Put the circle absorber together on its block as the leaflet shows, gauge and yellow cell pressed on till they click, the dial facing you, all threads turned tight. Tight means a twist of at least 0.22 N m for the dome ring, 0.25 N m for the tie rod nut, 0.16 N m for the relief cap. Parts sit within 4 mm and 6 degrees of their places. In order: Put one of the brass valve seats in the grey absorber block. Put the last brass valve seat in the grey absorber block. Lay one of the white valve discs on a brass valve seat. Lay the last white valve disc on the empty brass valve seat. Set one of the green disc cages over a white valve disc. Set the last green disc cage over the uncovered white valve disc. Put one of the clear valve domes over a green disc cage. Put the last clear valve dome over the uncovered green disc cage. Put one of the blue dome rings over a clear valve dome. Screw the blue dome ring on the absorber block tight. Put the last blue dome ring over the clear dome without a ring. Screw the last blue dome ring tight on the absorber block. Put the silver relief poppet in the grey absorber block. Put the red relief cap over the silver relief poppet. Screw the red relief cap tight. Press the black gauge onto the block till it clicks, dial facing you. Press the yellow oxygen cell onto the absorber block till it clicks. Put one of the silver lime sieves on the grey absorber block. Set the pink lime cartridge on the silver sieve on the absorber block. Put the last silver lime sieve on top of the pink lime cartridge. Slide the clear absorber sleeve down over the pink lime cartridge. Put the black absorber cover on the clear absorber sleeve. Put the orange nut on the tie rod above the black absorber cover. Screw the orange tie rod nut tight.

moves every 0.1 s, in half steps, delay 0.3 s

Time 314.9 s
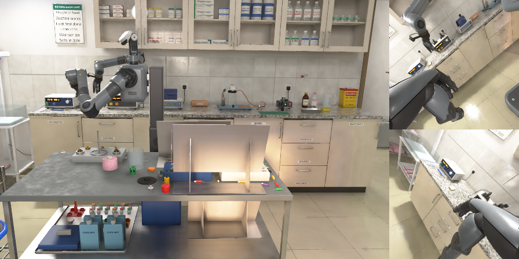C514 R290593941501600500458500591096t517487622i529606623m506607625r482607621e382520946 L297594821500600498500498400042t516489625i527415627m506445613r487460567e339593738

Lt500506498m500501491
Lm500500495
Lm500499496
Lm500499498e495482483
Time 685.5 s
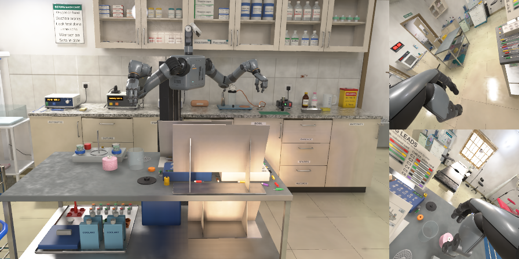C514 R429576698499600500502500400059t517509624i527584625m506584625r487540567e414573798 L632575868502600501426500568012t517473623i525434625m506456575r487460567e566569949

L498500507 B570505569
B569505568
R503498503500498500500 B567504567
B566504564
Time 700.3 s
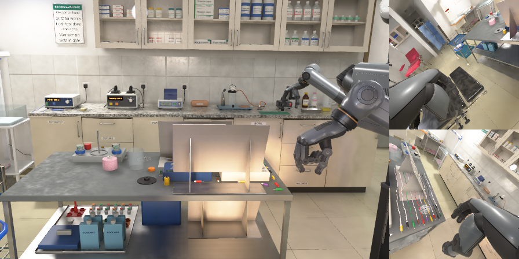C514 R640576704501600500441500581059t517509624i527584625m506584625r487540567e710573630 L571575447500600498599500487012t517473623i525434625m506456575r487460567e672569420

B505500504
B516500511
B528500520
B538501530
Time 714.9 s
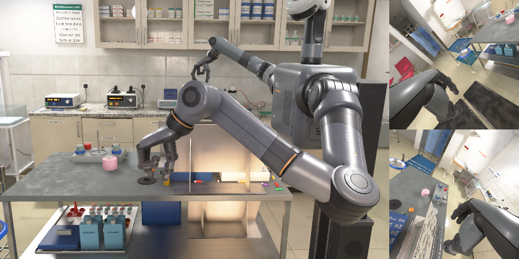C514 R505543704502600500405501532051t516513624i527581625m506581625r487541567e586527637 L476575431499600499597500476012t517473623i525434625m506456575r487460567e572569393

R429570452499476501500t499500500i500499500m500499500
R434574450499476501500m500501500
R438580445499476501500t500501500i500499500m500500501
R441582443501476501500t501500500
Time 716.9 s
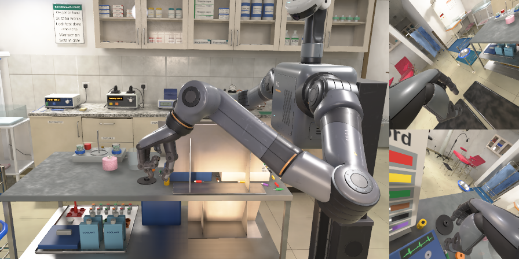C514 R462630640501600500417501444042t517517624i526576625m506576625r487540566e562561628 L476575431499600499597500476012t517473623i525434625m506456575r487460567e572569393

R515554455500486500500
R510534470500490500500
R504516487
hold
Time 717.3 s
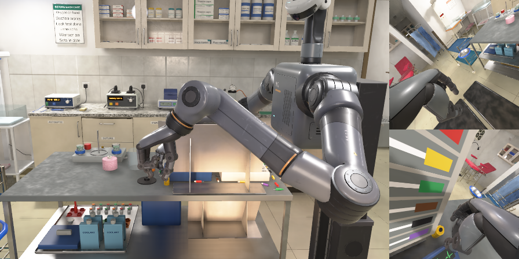C514 R466646627501600500425501434041t517518624i526575625m506576625r487540566e562569624 L476575431499600499597500476012t517473623i525434625m506456575r487460567e572569393

R500500500
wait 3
R500518500501500501500
R501538501
R501544501
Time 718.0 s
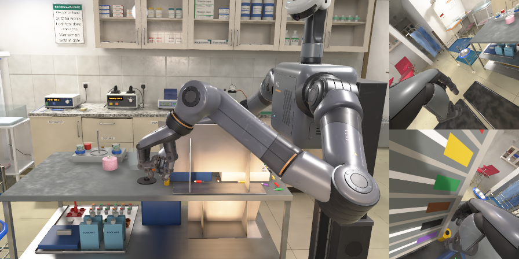C514 R466648625501600500427501432041t517518624i526575625m506576625r487540566e562570623 L476575431499600499597500476012t517473623i525434625m506456575r487460567e572569393

R499538501
R500524500
hold
hold
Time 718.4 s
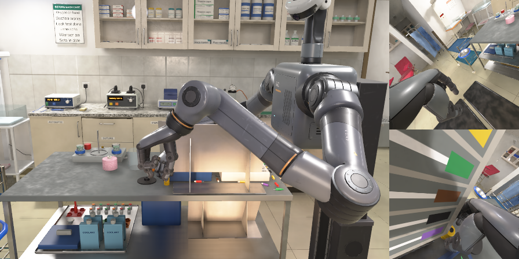C514 R466656626500600501427500432041t517518624i526575625m506576625r487540566e559573619 L476575431499600499597500476012t517473623i525434625m506456575r487460567e572569393

R501498501t500503500i500497500m500497500
Rt500505500i499495500m500495500
Ri500495500m500495500
Rt500504500i499495500m500495500
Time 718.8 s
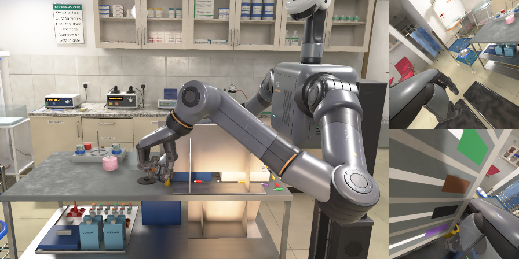C514 R466658625500600501427500432041t517518624i526575625m506575625r487540566e559574619 L476575431499600499597500476012t517473623i525434625m506456575r487460567e572569393

Rt500504500i499495500m500495500
Rt500504500i499495500m500495500
Rt500504500i499494500m500494500
Rt500504500i499494500m500494500
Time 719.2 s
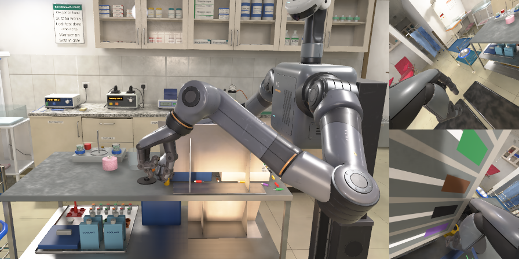C514 R466658626500600501427500432030t517523624i526569625m506569625r487540566e559574619 L476575431499600499597500476012t517473623i525434625m506456575r487460567e572569393

Rt500499500i500499500m500494500
Rt500502499i500497499m500499499
Rt501510498i500495498m500497498r500500499
Rt502518496i499492498m500495497r500500497
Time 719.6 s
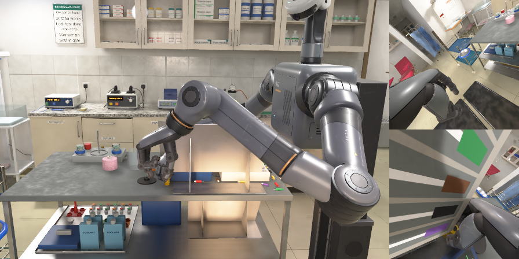C514 R466657625500600501427500432022t517526624i525564625m506563625r487540566e559574619 L476575431499600499597500476012t517473623i525434625m506456575r487460567e572569393

Rt502516496
Ri499492498m500494498r500500497
Rt501515496i499491497m500493497r500500497
hold
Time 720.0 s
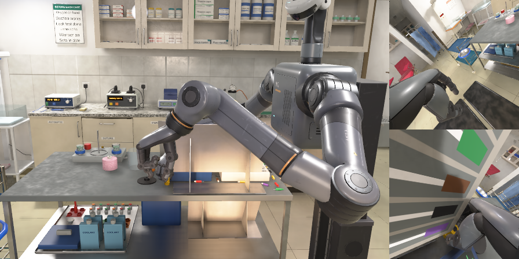C514 R466658626500600501427501432020t517527624i525563625m506562624r487540564e559574619 L476575431499600499597500476012t517473623i525434625m506456575r487460567e572569393

Ri499490497r500500497
Rt502516495
R500490500t502517495r500501497e499486501 L500490500e501488499
R500474500m500492497e499470501 L500474500e501472499
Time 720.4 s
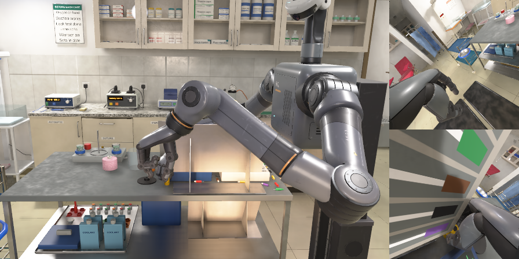C514 R466658626500600501427501432019t516527623i525563625m506562624r487540561e559574619 L476575431499600499597500476012t517473623i525434625m506456575r487460567e572569393

R500458500i499490497r500501498e500458503 L500458500e500460500
R503450500t503518495r500501499e504454504 L503450500e497456500
R503448500r500501499e504456504 L503450500e496454499
R500454500e500458500 L500456500e499456499
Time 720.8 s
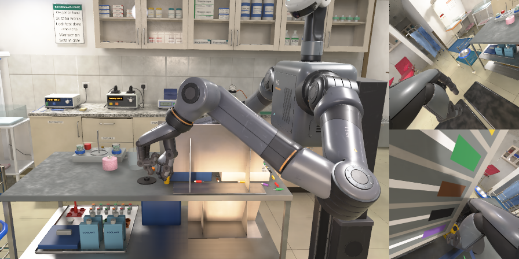C514 R466653626500600501427500432019t516527623i525563625m506562624r487541558e559568619 L475571431499600499597500476012t517473623i525434625m506456575r487460567e572564393

R500462500t502519495i499489497r500501499e497460497 L500460500e500458500
R499472499m500491496e494462494 L500470500e504462501
R499486499t502520494e493478496 L500486500e504478501
Rt503520494
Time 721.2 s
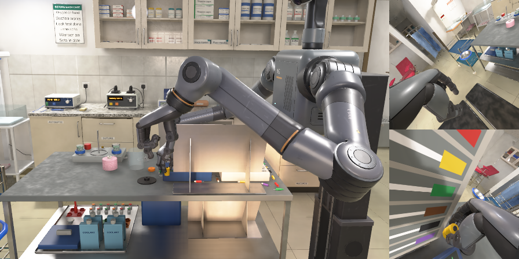C514 R466643626500600501427501432019t517527623i525563625m506562624r486542557e559558620 L476561431499600498597500476012t517473623i525434625m506456575r487460567e572554392

hold
hold
hold
R487474493500498500500
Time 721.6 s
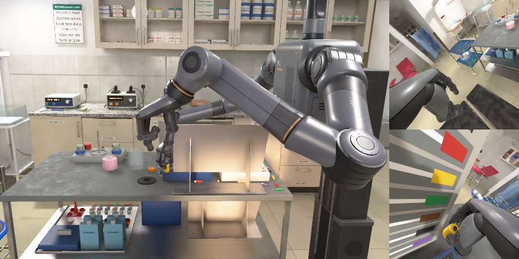C514 R466640625500600501427500432019t516527623i525563625m506562624r486543556e558556619 L476558431499600499597500476012t517473623i525434625m506456575r487460567e573551393

R473448484500496500500
R464430477500496500500
R459424470500496500500
R457418464500496500500
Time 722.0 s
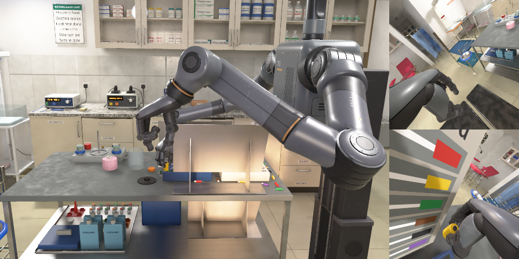C514 R463635624500600501428500431019t517527623i525563625m506562624r486543556e558554620 L476558431499600499597500476012t517473623i525434625m506456575r487460567e573551392

R460422458500494500500
R464424451500494500500
R471428442500494500500
R483436433499494499500
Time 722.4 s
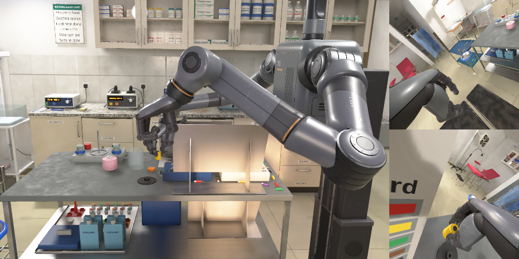C514 R454618616500600501430501429019t517527623i525563625m506562624r486543556e554549622 L476558431499600499597500476012t517473623i525434625m506456575r487460567e573551392

R494442425499494499500
R514452420500492500500
R531460420500492500500
R550468426500494500500e535486522
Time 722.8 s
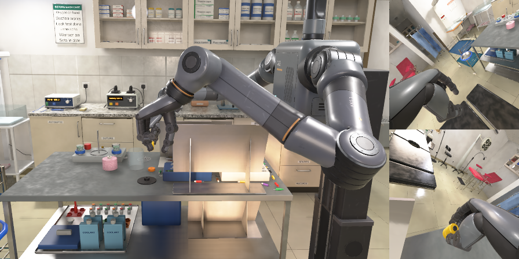C514 R450603602500600501433501425019t517527623i525563625m506562624r486543556e552546622 L476558431499600499597500476012t517473623i525434625m506456575r487460567e573551392

R563474433499494501500
R573476443497494500500
R580474453499494499500
R584472463499494499500
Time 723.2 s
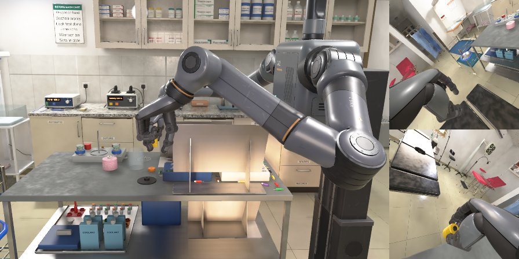C514 R460596585499600502437501422019t517527623i525563625m506562624r486543556e559544627 L476558431499600499597500476012t517473623i525434625m506456575r487460567e573551392

R582470470499494499500
R567472480499494499500
R548478489
R525490498
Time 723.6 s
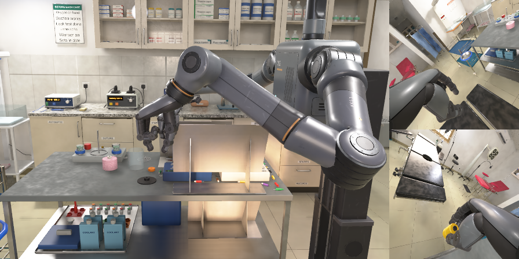C514 R478590576499600501441501419019t517527623i525563625m506562624r486543556e571538632 L476558431499600499597500476012t517473623i525434625m506456575r487460567e573551393

R506498500i499488496m500492497
hold
hold
hold
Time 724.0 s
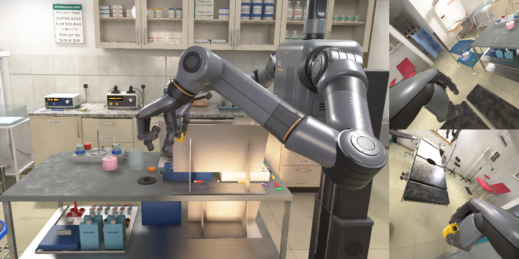C514 R484587574500600501442500419019t517527623i525563625m506562624r486543556e577535634 L476558431499600499597500476012t517473623i525434625m506456575r487460567e573551393

B497500504
B490500511
B483500520
R507496499501498501500 L509496497 B477499528
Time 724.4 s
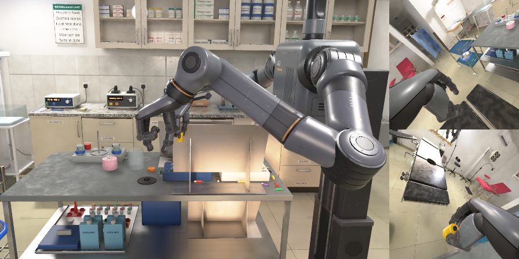C514 R484587574500600501442501418019t517527623i525563625m506562624r486543556e576535634 L476558431499600499597500476012t517473623i525434625m506456575r487460567e573551392

R509496497 B471499536
B465499541
R504498499 B459498547
R503498500 B453498554
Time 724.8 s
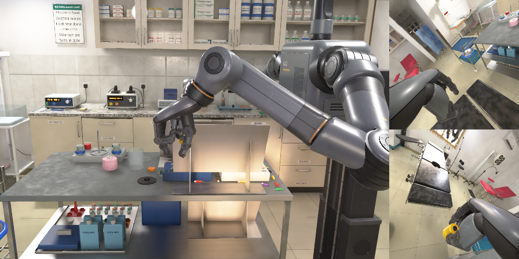C514 R489587565500600501450501413019t517527623i525563625m506562624r486543556e576535632 L493558421500600498599500484012t517473623i525434625m506456575r487460567e593551391

L504498501 B448497560
B444497564
B441496569
L504498501 B437496572
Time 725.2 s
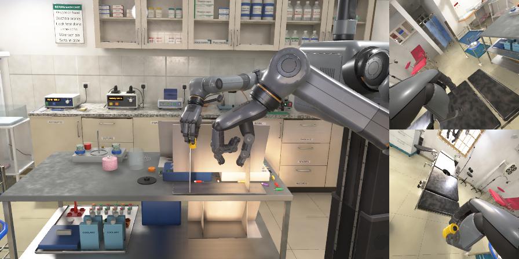C514 R499587550500600501462501407019t517527623i525563625m506562624r486543556e576535630 L523558409500600499600500498012t517473623i525434625m506456575r487460567e621551392

B434495575
R500500503 B433495577
L501498504 B430495580
B429494581
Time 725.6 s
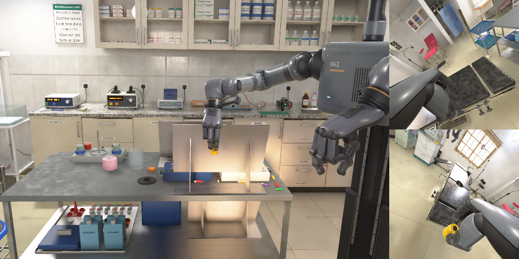C514 R523587529499600501486501401019t517527623i525563625m506562624r486543556e578535624 L581558397500600499597500523012t517473623i525434625m506456575r487460567e685551408

B429494581
B430494580
B432495576
B433495575
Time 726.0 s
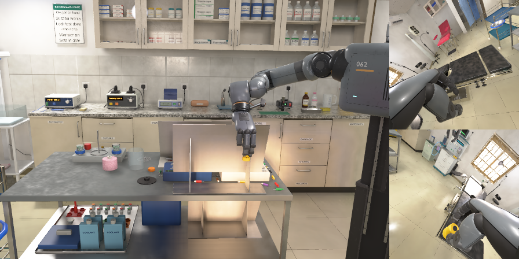C514 R552587513499600501512501401019t517527623i525563625m506562624r486543556e580535619 L642558401500600499589500547012t517473623i525434625m506456575r487460567e739551437

B436495572
B438495571
B443496565
B447496559
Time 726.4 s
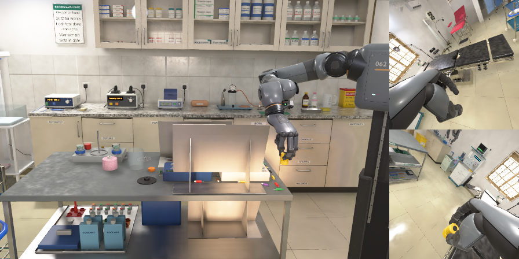C514 R582587506499600501535501406019t517527623i525563625m506562624r486543556e585535616 L695558418501600499575500566012t517473623i525434625m506456575r487460567e782551477

L496500499 B452497554
R494502500 B457497549
B462497542
L494500497 B468498535
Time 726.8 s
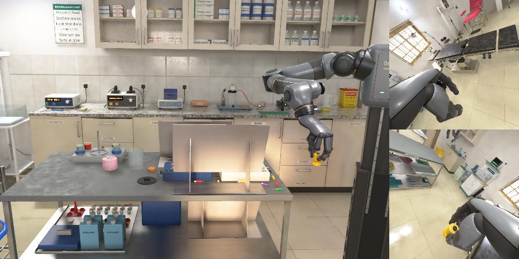C514 R607586506499600500553501415019t517527623i525563625m506562624r486543556e588535614 L736558442501600499561501579012t517473623i525434625m506456575r487460567e809551516

B474498526
B481499518
R497502497 B488499511
R494502497 L494502494 B495499504
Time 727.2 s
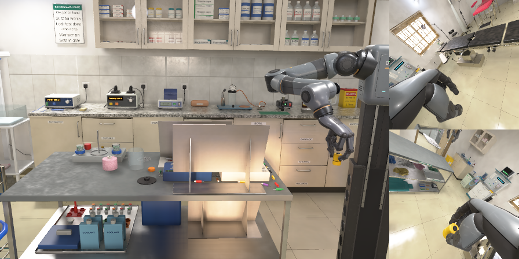C514 R622586508499600500562501422019t517527623i525563625m506562624r486543556e590535613 L757557460501600499551501586012t517473623i525434625m506456575r487460567e821551542

hold
hold
hold
hold
